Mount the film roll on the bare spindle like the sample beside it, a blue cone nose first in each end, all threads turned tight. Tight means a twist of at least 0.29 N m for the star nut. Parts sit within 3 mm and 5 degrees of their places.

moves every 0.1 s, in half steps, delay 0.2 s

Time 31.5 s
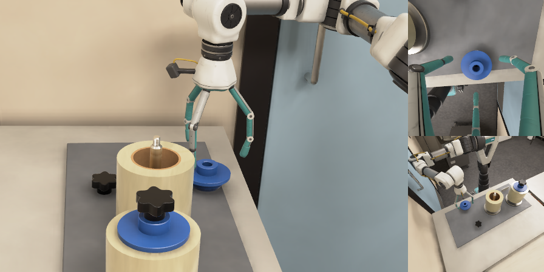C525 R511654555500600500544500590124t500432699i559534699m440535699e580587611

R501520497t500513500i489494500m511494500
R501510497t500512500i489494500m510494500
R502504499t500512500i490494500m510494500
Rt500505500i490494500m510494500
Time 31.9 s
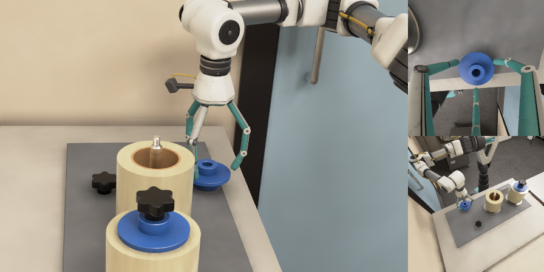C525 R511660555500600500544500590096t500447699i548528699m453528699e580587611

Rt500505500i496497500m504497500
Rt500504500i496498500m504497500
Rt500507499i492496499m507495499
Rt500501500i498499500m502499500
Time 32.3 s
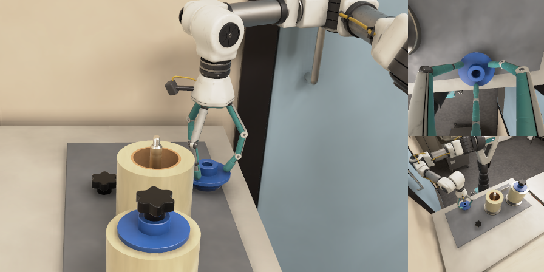C525 R511662555500600500544500590067t500460699i535520699m466520699e580588612

Rt500504500i496498500m504498500
Rt500504501i497498501m504498501
Rm504498500
Rt500504500i496497500m504498500
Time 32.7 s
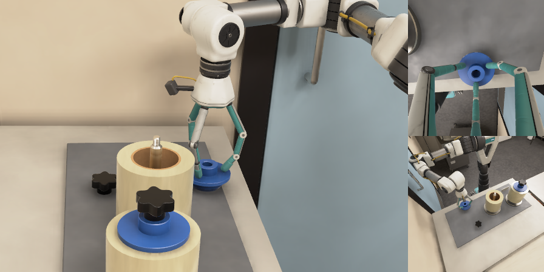C525 R511662555500600500544500590058t500464699i530518699m470517699e580588612

Rt500505500i495497500m504498500
Rt500505500i495497500m504498500
Rt500505500i495497500m504498500
Rt500501500i499500500m500500499
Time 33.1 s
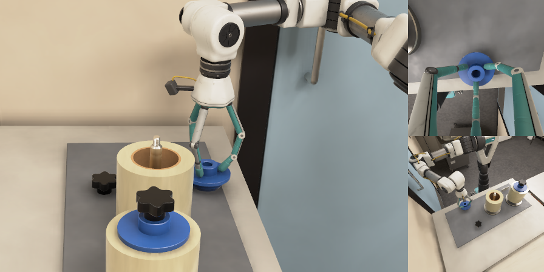C525 R511661555500600500544500590044t500471699i525514700m475514699e580588612

Rt500507498i490494497m510494497
Rt500515496i480489493m519489494
Rt500520494i474485490m526485491
hold
R503490497t500518494i475487491
R503478497
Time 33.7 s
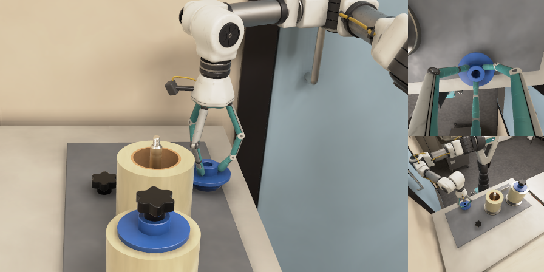C525 R511662555500600500544500590038t500476699i522512699m477513699e580588612

R503454495i474487491
R500426494
R498396488
R492376477
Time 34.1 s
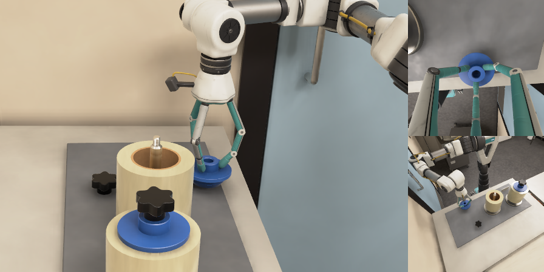C525 R511659555500600500544500590037t500477698i522512699m477514699e580587612

R488366464
R481368449
R476374434
R472382421e425416464
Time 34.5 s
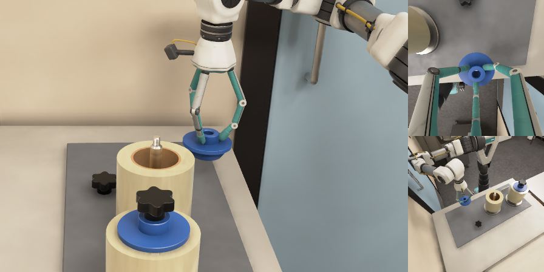C525 R510640552500600500544500590037t500477698i522513699m477514699e576584611

R466392410
R464400402t500516495i474487490m526486491
R462408397
R458418392
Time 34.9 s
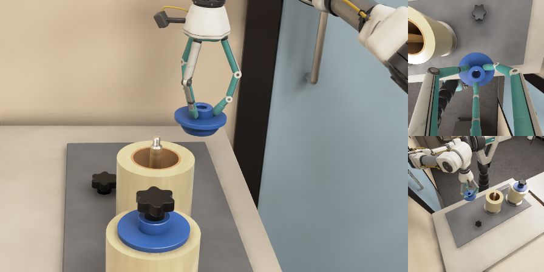C525 R505622540500600500543500590037t500477698i522513699m477514699e563572605

R456424386e420422423
R455428382e424424418
R454436380i473488490e427430412
R454446380e430440409
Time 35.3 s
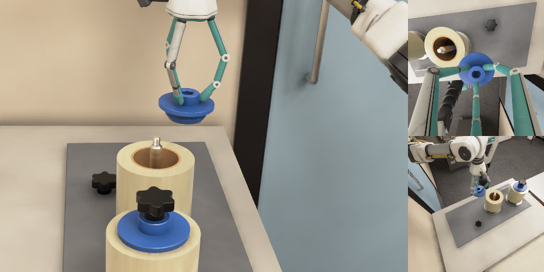C525 R498610523500600500544500590037t500477698i522513699m477514699e550558594

R458464392e440456419
R467488412
R478506440
R491514465m526487491
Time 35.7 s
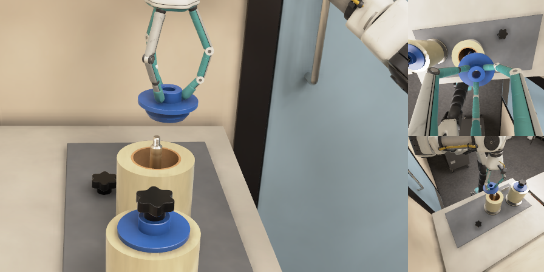C525 R491602507500600500544499590037t500477698i522513699m477514699e538547580

R497512484
R500508494
hold
R504500499
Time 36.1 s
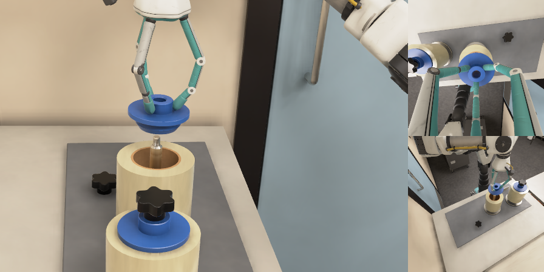C525 R488604499500600500544500590037t500477698i522513699m477514699e534545574

hold
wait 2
R501506497502500499500
R501516497506500498500t500515496i473489490m527488491
R501530496
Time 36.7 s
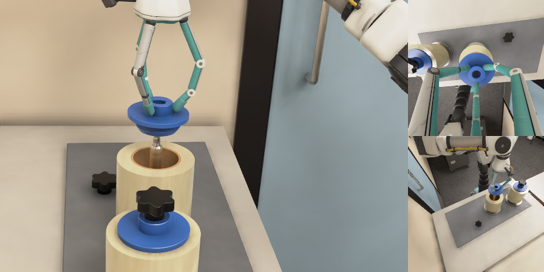C525 R488605499500600500544500590037t500477698i522513699m477514699e534546574

R501538497
R501544497
R504546499
R504546499
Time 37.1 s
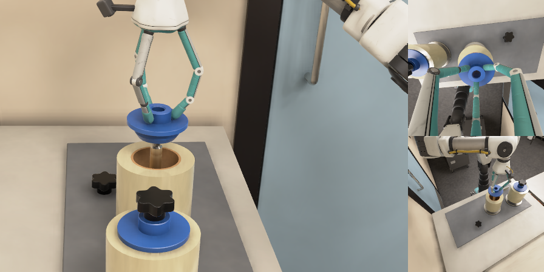C525 R487609499501600502544498590038t500477698i522513699m477514699e532547573

R504546499e496520508
R502546499e498516507
R502542499
R502532499
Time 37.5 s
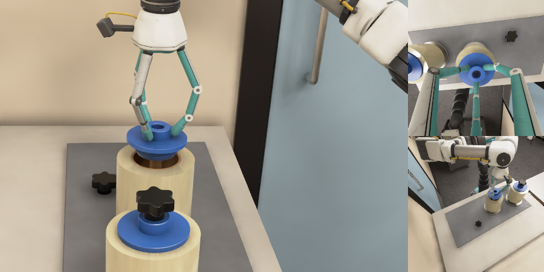C525 R487616499501600502544498590038t500477698i522513699m477514699e531550574

R504522499
R502512499500500500500
R504506499
Ri472490490
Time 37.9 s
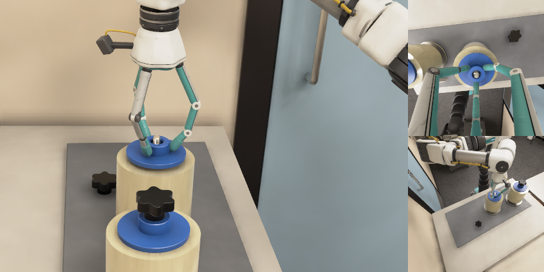C525 R487623499501600502544498590038t500477698i522513699m477514699e531552575

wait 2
Rt500507498i486495496m514494496
R502496499t500499500i500499500m500500501
R502494499i501500500m499500500
R502490499t500499500i501501500m499501500
R503482497t500499500i501501500m499501500
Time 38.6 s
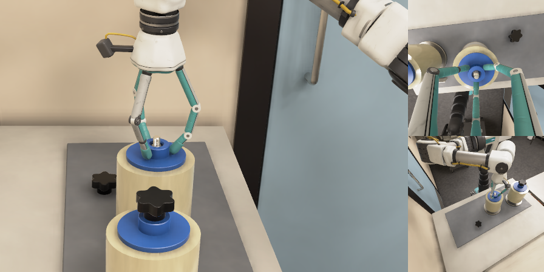C525 R487624499501600502544498590040t500475698i523514700m475514700e531552575

R500468500t500498500i502502500m498502500
R490452516t500490500i507504500m493504500
R476444537500496500500t500487501i510506500m491505500
R459458568500476500500
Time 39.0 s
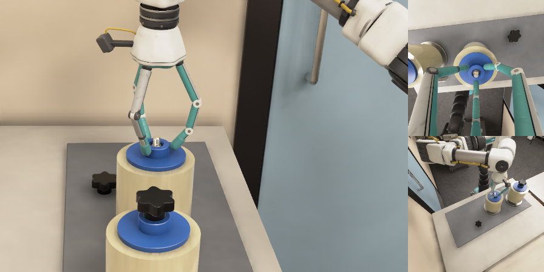C525 R487621499501600502544498590046t500473699i525515700m473516700e531552575

R445478590499452498500t500495501i505502500e523520537
R440502600498428501500t500498500e521530539
R440516600498412501500e518534536
R442526593498402501500e516540535
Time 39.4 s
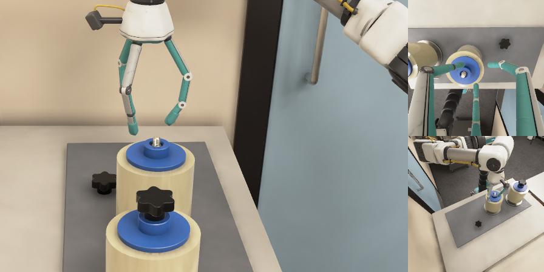C525 R481616510501600502530498595067t500460700i534520700m465520700e533552578

R445534590498398501500e512540530
R446546585498400501500e508540525
R449562582499404503500
R454584576501426502500
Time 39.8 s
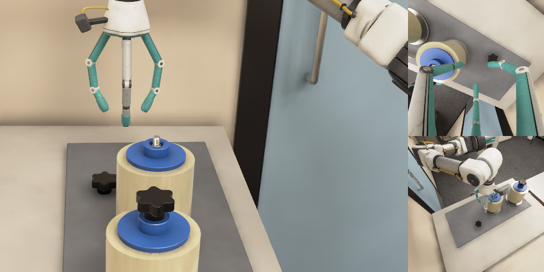C525 R471620525501600500479500598068t500460699i535520700m465520700e536557583

R459604566501450502500
R469616552501474502500
R478618537501488502500
R490604520
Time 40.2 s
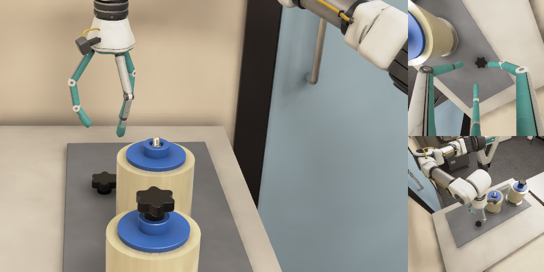C525 R463634537501600500443500582068t500460699i535520700m465520700e537564586

R497584509e497528505
R501558504
R503536501
R502518499
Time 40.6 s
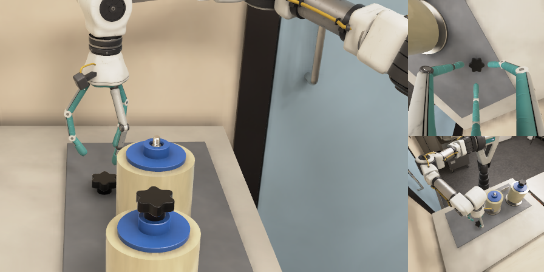C525 R461650541500600500441500580068t500460699i535520700m465520700e536571588

R501510497
hold
hold
hold
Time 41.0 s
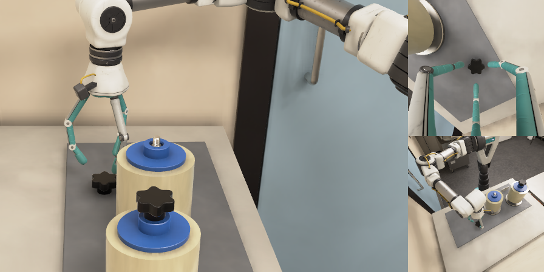C525 R461654541500600500441500580068t500460699i535520700m465520700e536572588

hold
R504510499t500502500i498499500m502498500
R504524499t500507499i491495498m509494498
R504544499t500502500i497499500m503498500
R504554499i501501500m499501500
R504550499
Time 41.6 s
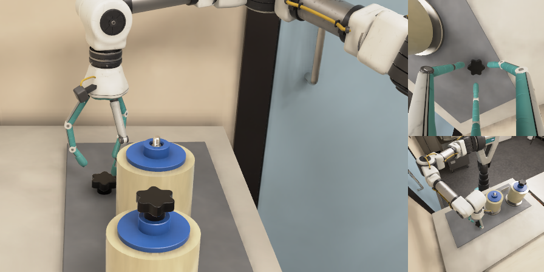C525 R461656541500600500441500580061t500462699i532518699m468518699e536573588

R501536497
R501520497
R501510497
hold
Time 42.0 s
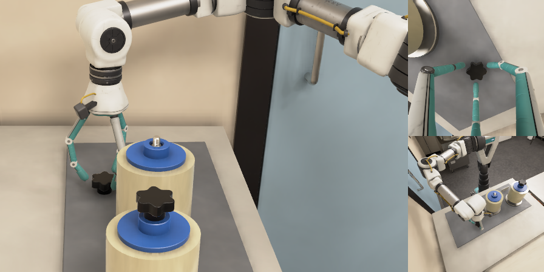C525 R461664541500600500441500581062t500462699i532519699m468519699e535576588

hold
hold
Rt500503500i498499500m502499500
Rt500505500i496498500m504498500
Rt500505500
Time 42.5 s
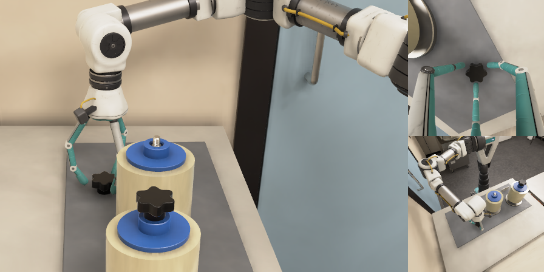C525 R461665541500600500441500581063t500462699i533519699m468519699e535576588

Rt500505500i496497500m504498500
Rt500505500i496497500m504498500
Rt500505500m504498500
Rt500505500i496498500m504498500
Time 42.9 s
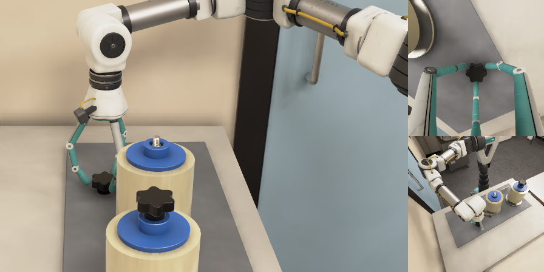C525 R461665541500600500441500581051t500469699i528516699m472516699e535576588

Rt500504499i494497499m506496499
Rt500515495i481489494m519489494
Rt500525491i469482488m531482488
R504496499t500527491i466480486m535480486
R504484499t500525492m534479486
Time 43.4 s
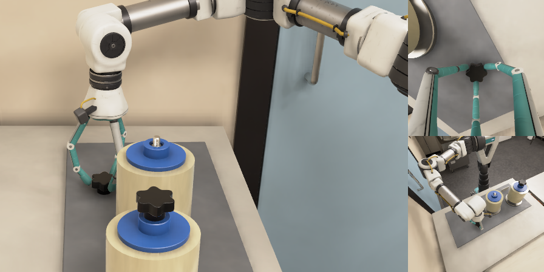C525 R461665541500600500441500581045t500473699i525515699m474515699e535576588

R504466499i466479486
R503432497
R504402494e504468501
R508374487e508456497
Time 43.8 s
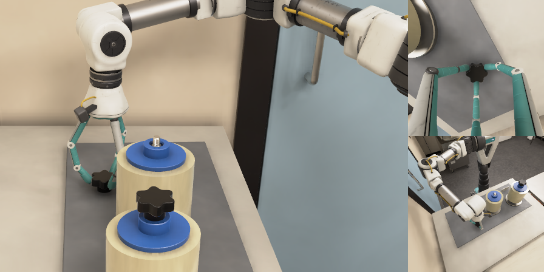C525 R461665541500600500441500581043t500474698i525515699m475516699e536576588

R514360479500498500500e507450496
R523354467500494500500
R530358458500484500500
R537370448502458499500
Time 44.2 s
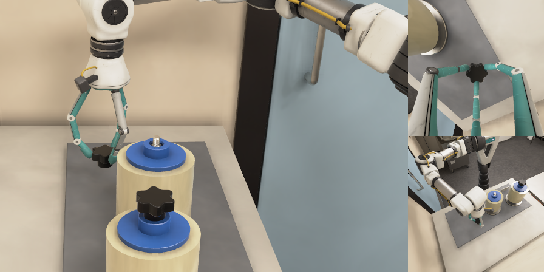C525 R461647539499600500441500580043t500474698i525515699m475516699e537570588

R541388440502430499500
R543408433502408499500
R545424432501398497500e492472482
R545438432499394498500e489476480
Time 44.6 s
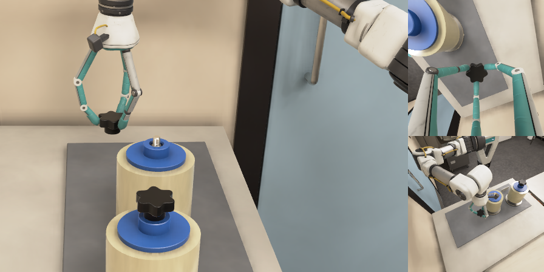C525 R465629534499600500431499573043t500474698i525515699m475516699e537563586

R547448432499394498500e490480482
R548456427499392498500e491484484
R551460426500392500500
R555460417500396500500
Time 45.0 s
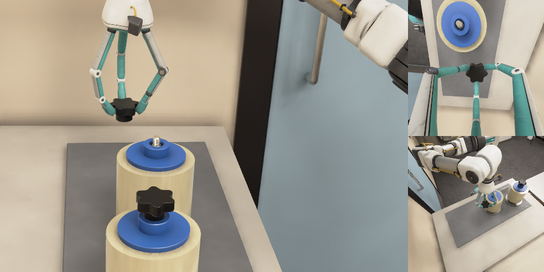C525 R472617523500600500403500526043t500474698i525515699m475516699e536558583

R559462411500404500500t500524493i465480486m534479486
R558472414500428500500
R553484424499454498500
R541498444e488494483
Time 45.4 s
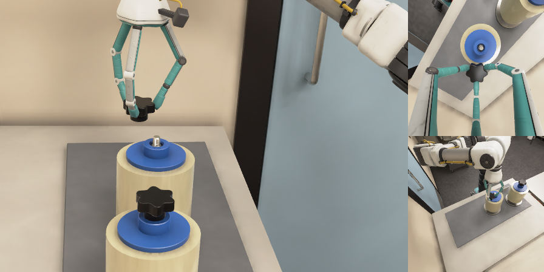C525 R481610510499600500407500463043t500474698i525515699m475516699e533556579

R525506467e495496491
R513510483500498500500
hold
R503504497
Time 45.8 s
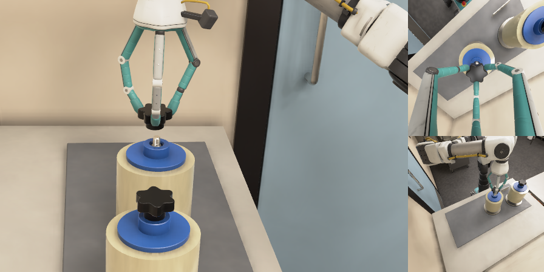C525 R487609500500600500416500445043t500474698i525515699m475516699e531554575

hold
hold
hold
R504500499501494502500
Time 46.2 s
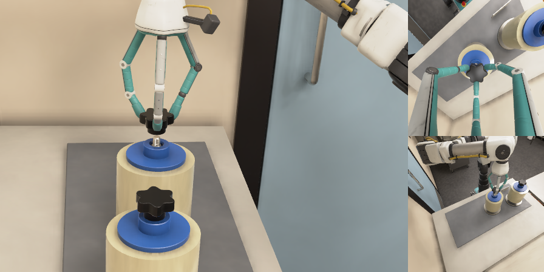C525 R488610499500600500417500445043t500474698i525515699m475516699e530554575

R504504499501486502500
R506510498501480504500t500523493m535480486
R504514501499476504500
R504518501
R504520501
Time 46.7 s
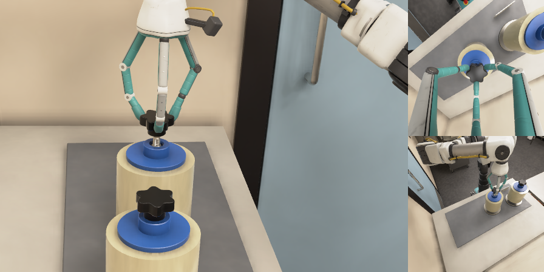C525 R488611499499600500421499439043t500474698i525515699m475516699e531554576

R504514499500502500500
R503506497500512500500
R503500497500534500500
R503500497500556500500
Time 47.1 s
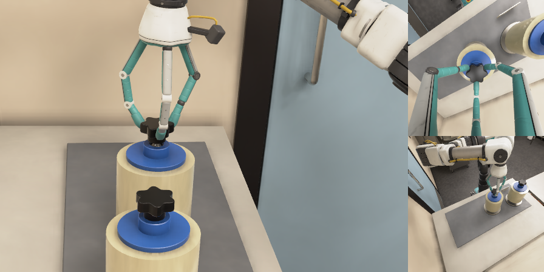C525 R488614500498600500424498435043t500474698i525515699m475516699e531556577

R503500495500590500500e503486495
R503500495500618500500
R503500495502640499500
R503500495500650500500e502484493
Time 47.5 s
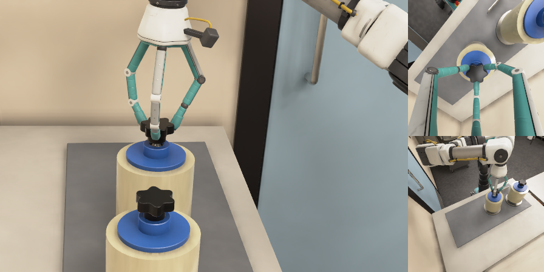C525 R488614499498600500410498456043t500474698i525515699m475516699e531556577

R503500495500652500500
R503500495500654500500e504482494
R501500496500654500500
R501500496500654500500t500523494i465482486m534478486e506478494
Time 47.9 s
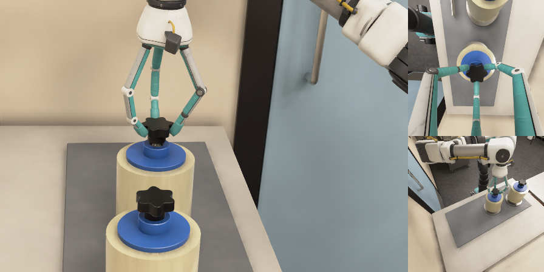C525 R488615499499600502409498540043t500474698i525515699m475516699e531552575

R501500497500652500500
R501500497500652500500
R501500497500652500500i464481485e508484499
R501500497500654500500
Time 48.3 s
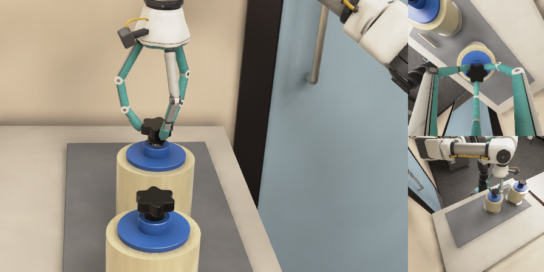C525 R488615499500600502468498595043t500474698i525515699m475516699e532549574

R502500499500654500500
R502500499500654500500i464482486e514482504
R502500499499654498500
R504500499499652498500
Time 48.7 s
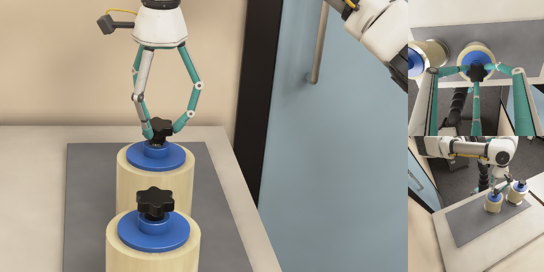C525 R488615499501600501548499587043t500474698i525515699m475516699e533546574

R504500499500652500500e516480503
R504500499500652500500
R504500499500654500500e510492505
R504500499500654500500
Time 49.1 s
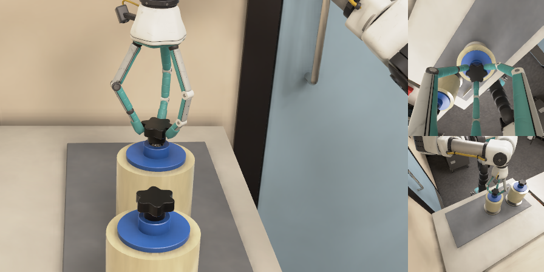C525 R487615499502600499597498524043t500474699i525515699m475515699e535543574

R506500498500654500500e504510513
R506500498500652500500
R506500498500652500500
R506500498500650500500e501512510
